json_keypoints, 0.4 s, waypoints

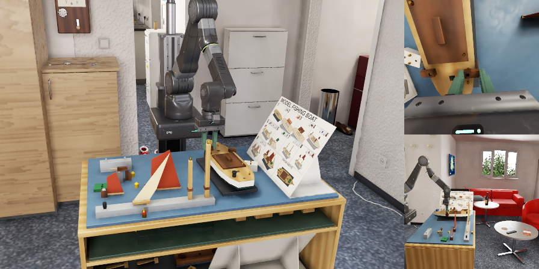R 542 26 126, 0 -1 -100, 7 -100 0, 30. Base. Camera 1912 -375 713, -90 24 -35, 25 97 3
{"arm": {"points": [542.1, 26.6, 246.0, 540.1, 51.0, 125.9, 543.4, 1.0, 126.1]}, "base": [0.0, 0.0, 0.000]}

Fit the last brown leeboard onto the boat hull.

{"arm": {"points": [542.1, 27.1, 241.9, 540.9, 35.3, 121.8, 542.4, 15.4, 122.0]}, "base": [0.0, 0.1, 0.000]}
